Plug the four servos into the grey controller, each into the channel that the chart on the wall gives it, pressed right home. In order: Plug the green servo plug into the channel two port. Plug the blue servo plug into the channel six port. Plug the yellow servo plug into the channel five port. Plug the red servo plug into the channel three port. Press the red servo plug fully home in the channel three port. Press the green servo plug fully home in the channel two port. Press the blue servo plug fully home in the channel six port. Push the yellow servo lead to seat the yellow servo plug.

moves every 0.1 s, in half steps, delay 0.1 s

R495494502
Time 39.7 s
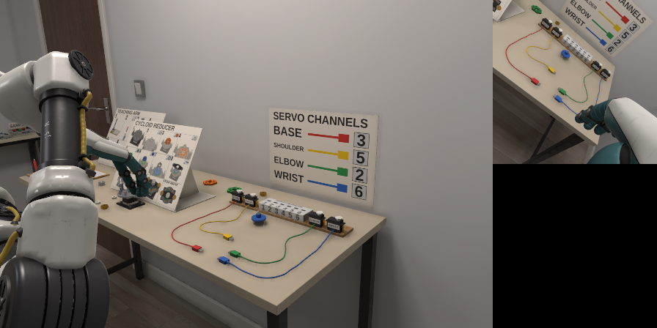C515 R436556410500600500564500576096t515488623i521606624m504606625r487607622l472604602e447557337

R495492502e508502506
R496484500e510496507
R494472499501500498500e512486507
R494462499e512474507
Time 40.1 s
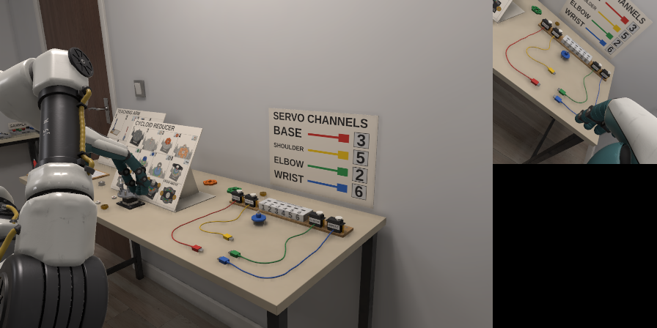C515 R436554410500600500564500577096t515488623i521606624m504606625r487607622l472604602e447555337

R493454501e512464507
R493448501e503454499
R495440502e482438481
R495438502e475436476
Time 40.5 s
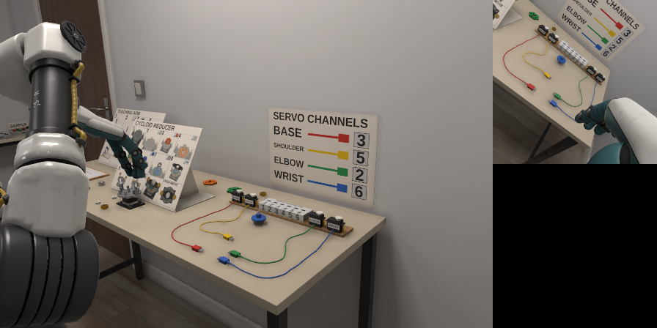C515 R436544409500600500564499577096t515488623i521606624m504606625r487607622l472604602e444544334

R495442502e485442485
R496450505501500498500e502456496
R498452506e506460501
R496452505e504458500
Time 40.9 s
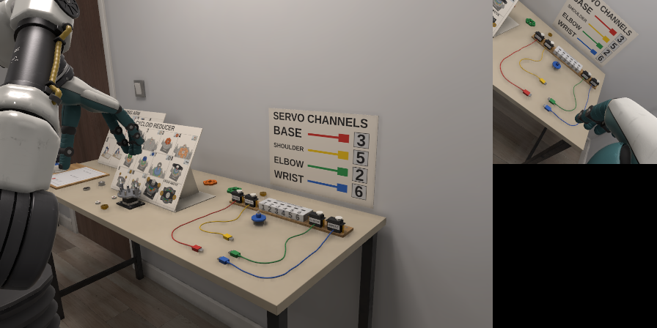C515 R436533409501600501564499577096t515488623i521606624m504606625r487607622l472604602e441531330

R497450503e501456498
R496452505e506460501
R496448505e496452494
R496448505e492448492
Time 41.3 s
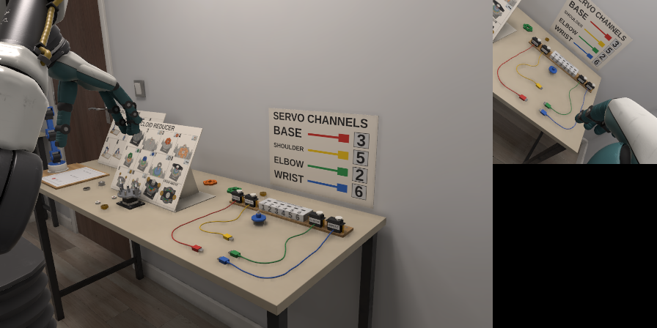C515 R436525409501600501564499577096t515488623i521606624m504606625r487607622l472604602e440523329

R496452505e501458498
R498454506e504460500
R499452506e501456498
R499448506e492448492
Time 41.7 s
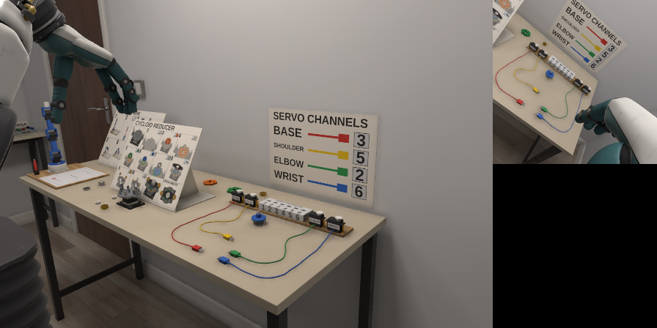C515 R436514409501600501564499577096t515488623i521606624m504606625r487607622l472604602e436508326

R498450506e498452495
R496450505e499454497
R498452506499500502500e497454497
R499452506e497456497
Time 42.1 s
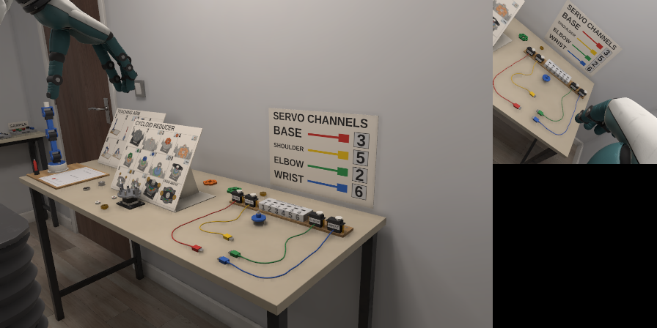C515 R436505409500600500564499577096t515488623i521606624m504606625r487607622l472604602e433495324

R499456506e504462500
R499454506e503462499
R498458506e508466501
R498464506e522482509
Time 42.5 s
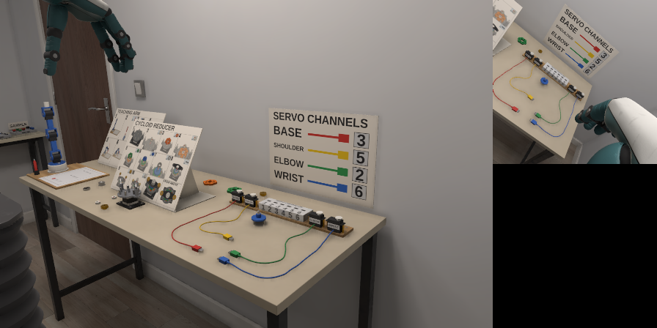C515 R436496409500600500564500576096t515488623i521606624m504606625r487607622l472604602e432485323

R497476507e531498515
R499486508e521504511
R499494506
hold
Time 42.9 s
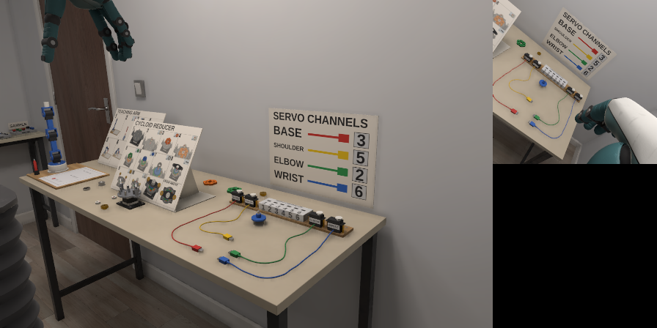C515 R436494410500600500564500577096t515488623i521606624m504606625r487607622l472604602e435484324

hold
hold
hold
hold
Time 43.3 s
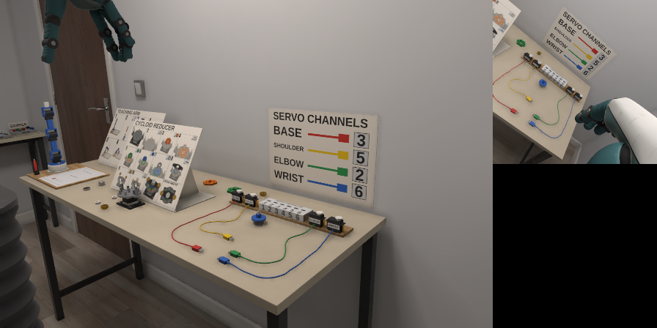C515 R436494410500600500564500577096t515488623i521606624m504606625r487607622l472604602e435484324

B500499501
B501498501
B502496502
B502495502
B502495503
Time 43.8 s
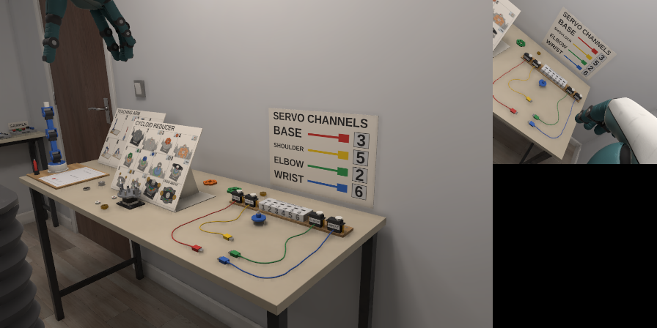C515 R437494410500600500564500577096t515488623i521606624m504606625r487607622l472604602e437484324

B503494504
B504493504
B504492504
B504492504
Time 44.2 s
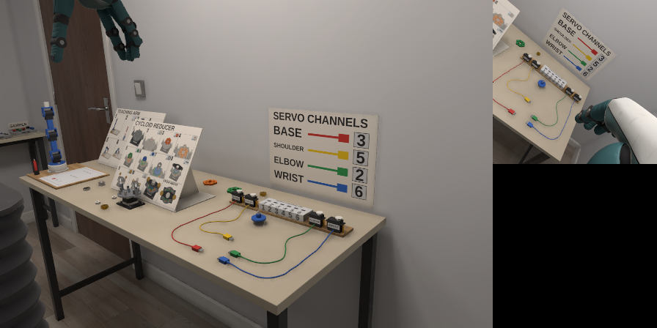C515 R440494410500600500563500577096t515488623i521606624m504606625r487607622l472604602e441484325

B504491505
B504490505
B504490506
B505491506
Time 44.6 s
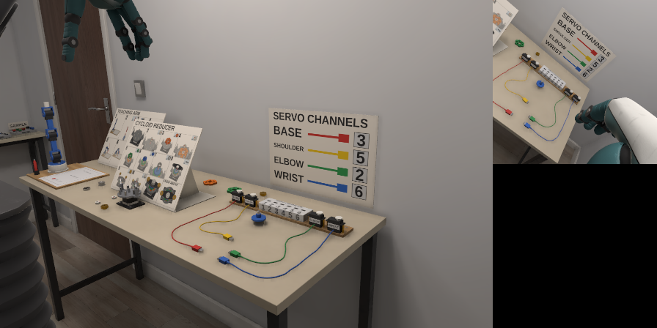C515 R444494410500600500562500578096t515488623i521606624m504606625r487607622l472604602e447484325

B505491505
B504490505
B504490505
B504491505
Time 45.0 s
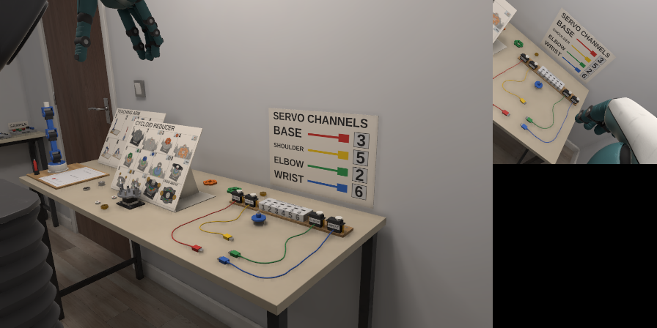C515 R449494411500600500561500579096t515488623i521606624m504606625r487607622l472604602e452484325

B504492505
B504493504
B503493504
B503494504
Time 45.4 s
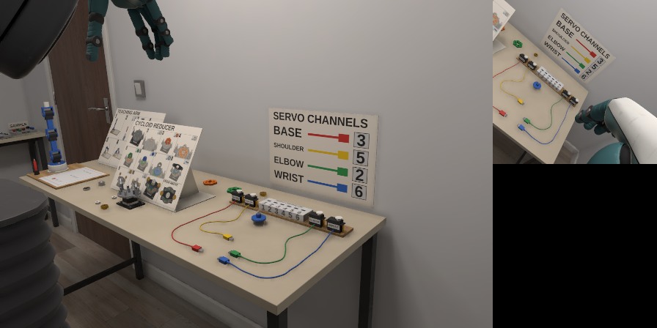C515 R453494411500600500560500580096t515488623i521606624m504606625r487607622l472604602e457484326

B502495503
B502496502
B501496502
hold
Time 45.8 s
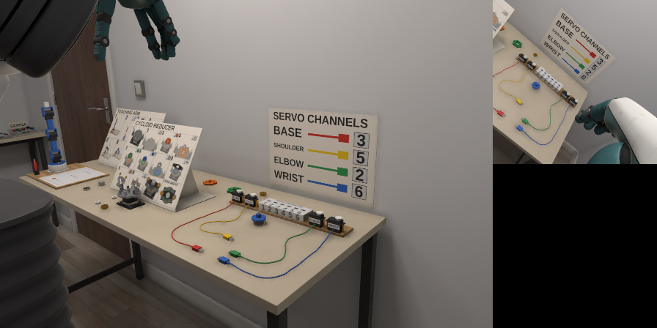C515 R455494411500600500559500581096t515488623i521606624m504606625r487607622l472604602e460484326

hold
hold
hold
hold
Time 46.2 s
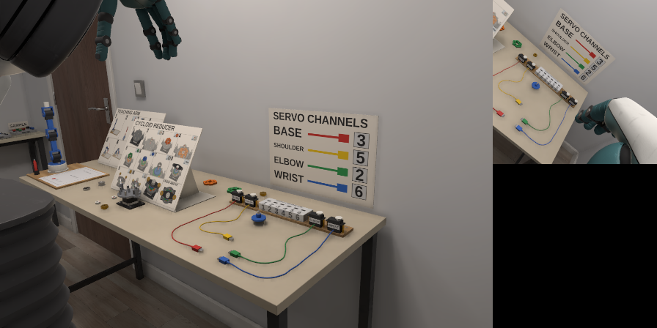C515 R455494411500600500559500581096t515488623i521606624m504606625r487607622l472604602e460483326

hold
hold
hold
hold
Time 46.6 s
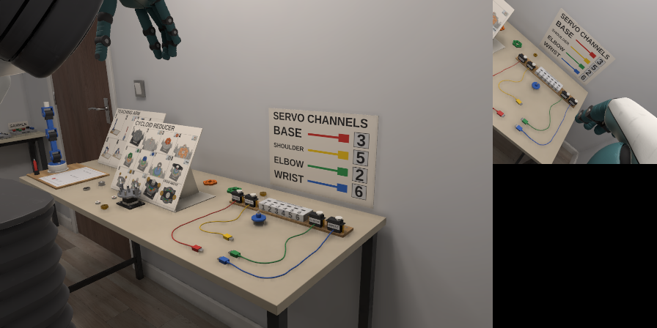C515 R455494411500600500559500581096t515488623i521606624m504606625r487607622l472604602e460484326

hold
hold
hold
R497496505
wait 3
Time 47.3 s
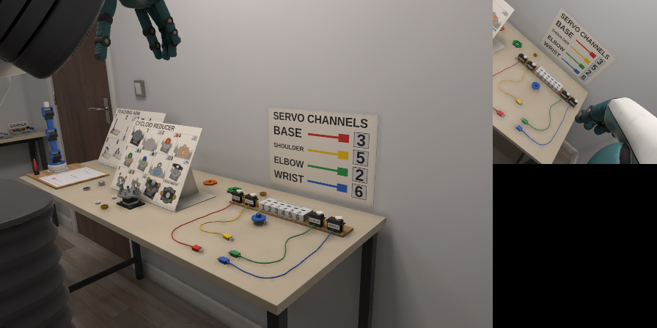C515 R455494411500600500559500581096t515488623i521606624m504606625r487607622l472604602e460484326

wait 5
E500501
E498514
E495542
E491575
E488601
E486610
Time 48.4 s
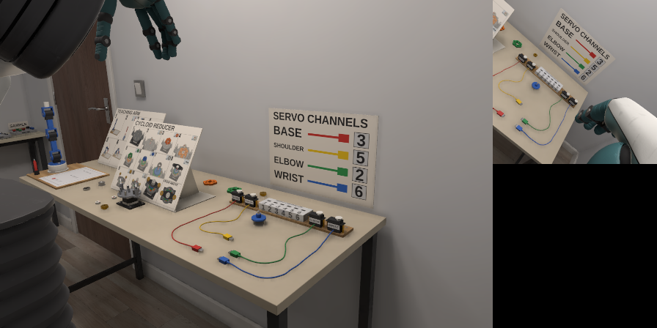C515 R455494411500600500559500581096t515488623i521606624m504606625r487607622l472604602e460484326

E488598
E492568
hold
hold
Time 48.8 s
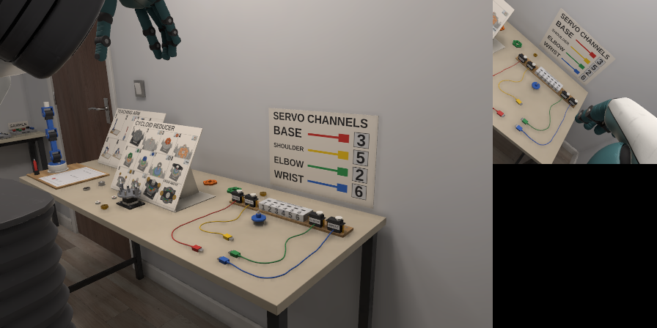C515 R455494411500600500559500581096t515488623i521606624m504606625r487607622l472604602e460484326

hold
hold
hold
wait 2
B504500499
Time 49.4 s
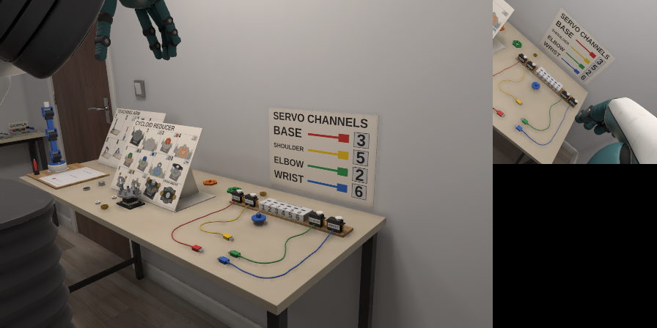C515 R455494411500600500559500581096t515488623i521606624m504606625r487607622l472604602e460484326

B512500497
B523499495
B532499493
B540499491
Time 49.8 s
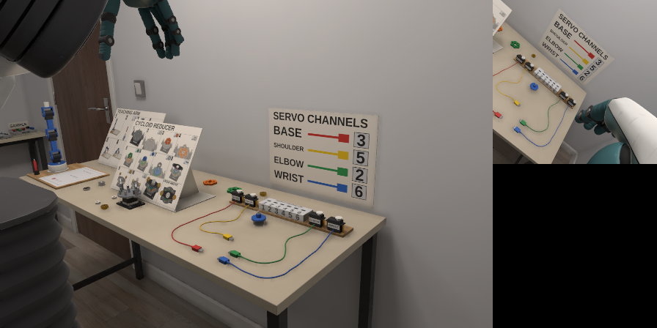C515 R458494415500600501560499580096t515488623i521606624m504606625r487607622l472604602e464484332

B545499489
B547499489
B545499490
B542499490
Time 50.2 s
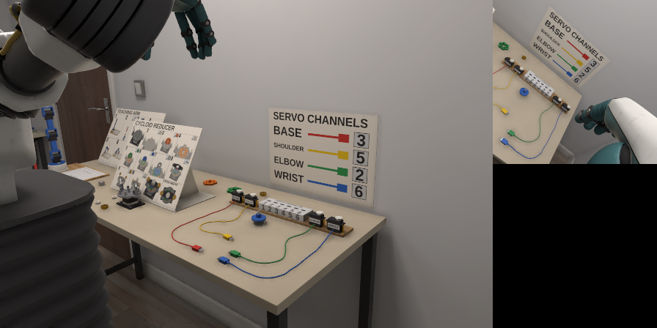C515 R472494428500600500562500578096t515488623i521606624m504606625r487607622l472604602e474484344

B535499492
B526499494
B515500497
hold
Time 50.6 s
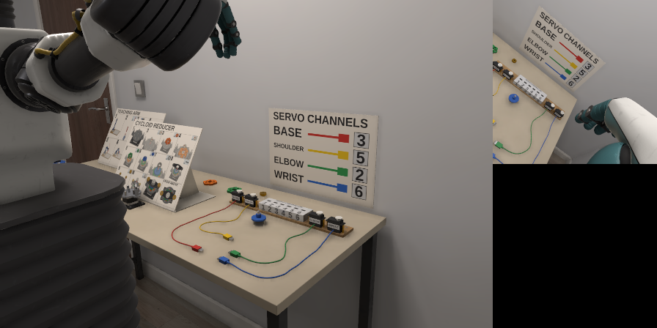C515 R481494437500600500564500577096t515488623i521606624m504606625r487607622l472604602e480484351

hold
hold
hold
hold
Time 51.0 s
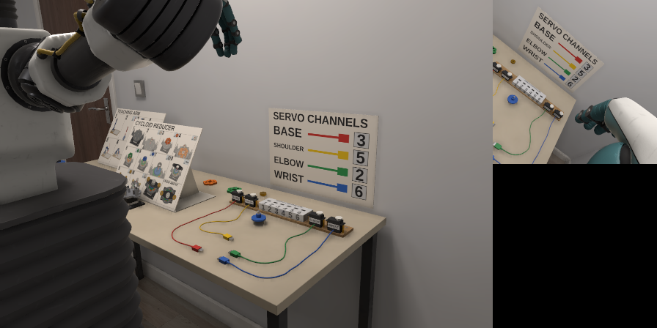C515 R480494436500600501564499577096t515488623i521606624m504606625r487607622l472604602e480484351

hold
hold
hold
hold
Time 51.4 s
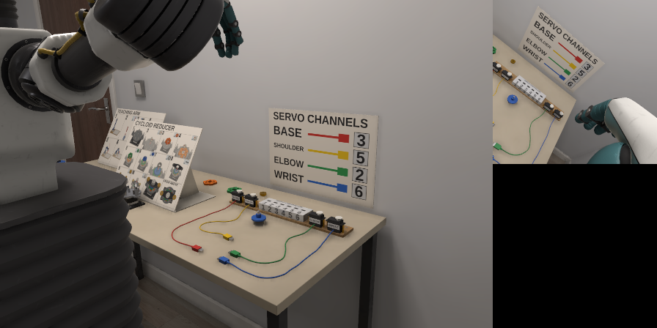C515 R480494437500600500564500577096t515488623i521606624m504606625r487607622l472604602e480484351

hold
Ri498500500m500487500r500495501
Ri496500500m500461491r500472499l501485506
Ri495500500m501443468r501440477l505454502
